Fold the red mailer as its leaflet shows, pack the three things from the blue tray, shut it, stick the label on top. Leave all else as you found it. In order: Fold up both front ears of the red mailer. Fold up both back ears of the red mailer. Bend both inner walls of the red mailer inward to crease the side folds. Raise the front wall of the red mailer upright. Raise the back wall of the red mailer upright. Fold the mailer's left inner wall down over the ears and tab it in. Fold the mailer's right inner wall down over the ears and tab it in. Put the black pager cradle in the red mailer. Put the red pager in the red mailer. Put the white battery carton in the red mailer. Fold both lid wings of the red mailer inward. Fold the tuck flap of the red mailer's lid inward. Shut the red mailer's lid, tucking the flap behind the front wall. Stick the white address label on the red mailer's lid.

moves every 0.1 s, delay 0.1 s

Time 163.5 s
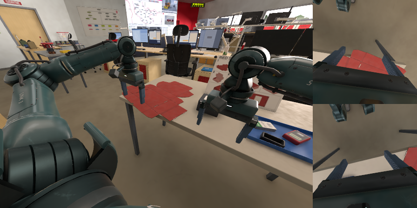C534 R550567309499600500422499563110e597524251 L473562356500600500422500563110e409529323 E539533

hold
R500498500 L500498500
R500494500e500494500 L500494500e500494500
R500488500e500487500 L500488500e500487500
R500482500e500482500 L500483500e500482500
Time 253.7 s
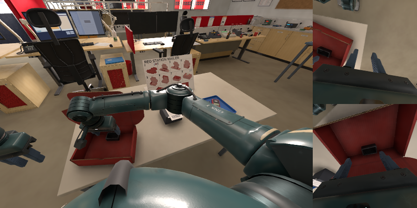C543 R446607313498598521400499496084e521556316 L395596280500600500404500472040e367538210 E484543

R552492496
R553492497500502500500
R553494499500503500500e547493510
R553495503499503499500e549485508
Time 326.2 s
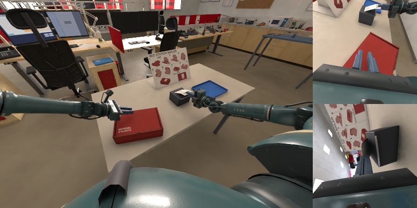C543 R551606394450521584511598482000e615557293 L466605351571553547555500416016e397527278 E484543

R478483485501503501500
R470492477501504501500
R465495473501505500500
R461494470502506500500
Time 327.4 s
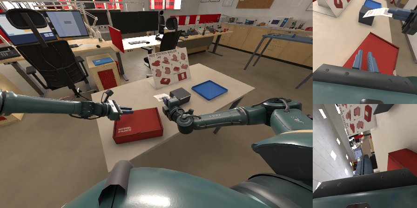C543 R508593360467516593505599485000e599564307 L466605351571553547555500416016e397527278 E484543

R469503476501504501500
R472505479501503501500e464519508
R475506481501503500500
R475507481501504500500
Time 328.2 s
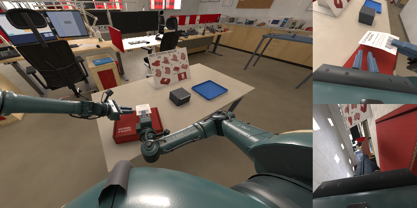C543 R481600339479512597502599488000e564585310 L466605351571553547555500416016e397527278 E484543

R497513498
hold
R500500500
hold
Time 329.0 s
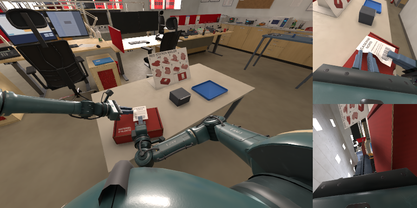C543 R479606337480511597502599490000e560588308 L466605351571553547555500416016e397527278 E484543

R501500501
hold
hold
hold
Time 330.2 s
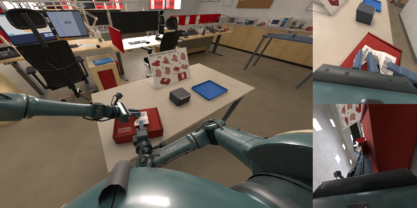C543 R479612334480510597502599490000e560591306 L475612353571553546555500416016e402535282 E484543

L499507500
hold
hold
L498502500
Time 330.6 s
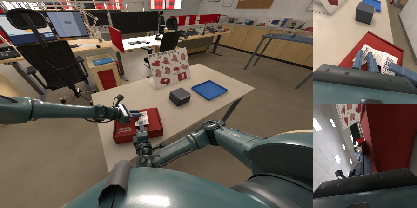C543 R479613334481511598502599490000e560591306 L476614353571552547555500416016e402537283 E484543

L497498500
L492495498
L488494497
L485497497
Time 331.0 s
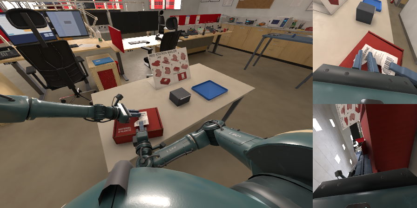C543 R479613334480511597502599490000e560591305 L474613353571553547555500416016e401535282 E484543

L484499497
L483499497
L484499497
L490499498
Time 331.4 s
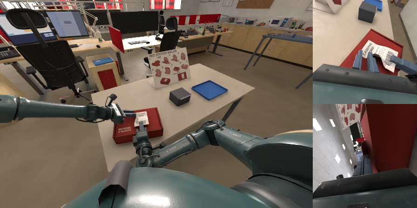C543 R479613334480511597502599490000e560591306 L467612351571553547555500416016e398532279 E484543

hold
hold
hold
hold
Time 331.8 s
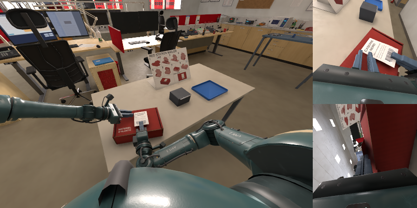C543 R479613334480511597502599490000e560591306 L465611351571553547555500416016e397532279 E484543

L503490501
L509482502
L520489504
L527501505
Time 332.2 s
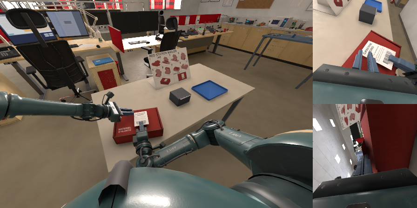C543 R479613334480511597502599490000e560591306 L466607351571553547555500416016e398528279 E484543

L521514504
L512520503
L505518501
L501512500
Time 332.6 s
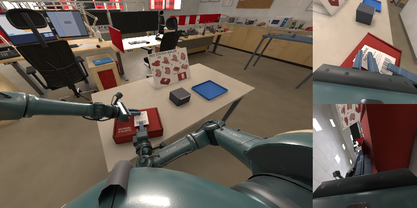C543 R479613334480511597502599490000e560591305 L475612353571553546555500416016e402534282 E484543

hold
L498506499
hold
hold
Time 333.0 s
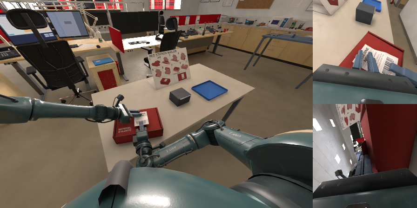C543 R479613334480511597502599490000e560591306 L476614354571552547555501416016e402537283 E484543

R500497500500500500513
R500494500
hold
hold
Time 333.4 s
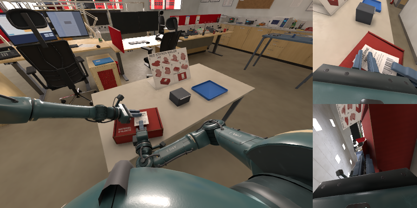C543 R479611334480511597502599490013e560591306 L476614354571552547555501416016e402537283 E484543

hold
R501499498
R508497485498500500500
R517494475495500499500e516510489 L499505497
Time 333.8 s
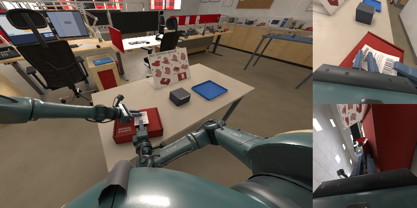C543 R480611333480511597502599489014e560591306 L476614354571552547555501416016e402537283 E484543

R529488487489500498500e534508486 L501498487
R540484506485501497500e546493494 L503491478
R544484517485501497500 L504493479
R544487521487500497500 L503502484
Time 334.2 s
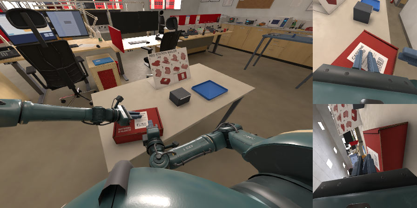C543 R495605330481529594506596472014e573592302 L477611347571553547555500417016e398536280 E484543

R544490524488500498500 L502510492
R544490526489501498500 L502510496
R545491525489501498500 L503498488
R542491523489500498500 L503489477
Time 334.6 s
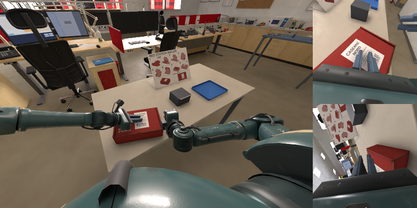C543 R514600340483546587509589455014e596578301 L478614343571553547555500416016e395541277 E484543

R525494514 L504492478
R508498504498500500500 L503504484
Re500496502 L502511492
L501512498
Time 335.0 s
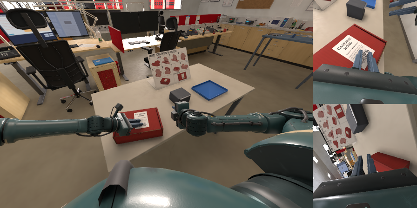C543 R523598345483553583510585448014e608566297 L479613335570553547555500417016e389545271 E484543

L500507500
hold
hold
L499506500
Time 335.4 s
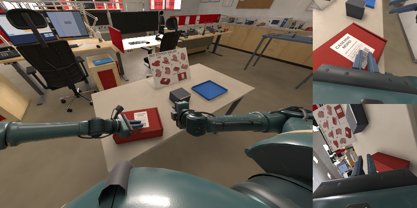C543 R523598345483553583510585448014e608566298 L480614335571552547555501416016e388548271 E484543

hold
hold
R515496509495500499540 L498489500499500501540
R531491517490500498540 L496472500499500501540
R538487519489500498540 L493462502499500500540
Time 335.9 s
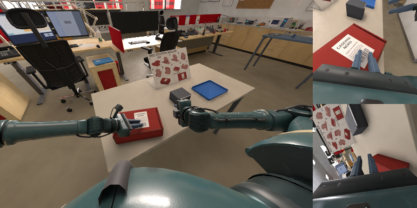C543 R528597348484557580511582444023e610563297 L479611335571553547555501416024e388546270 E484543

R535488517490500498532 L487464503499500500532
R520493511494500499500 L483466505
R507498504 L483468505e505454493
L489480502e503474494
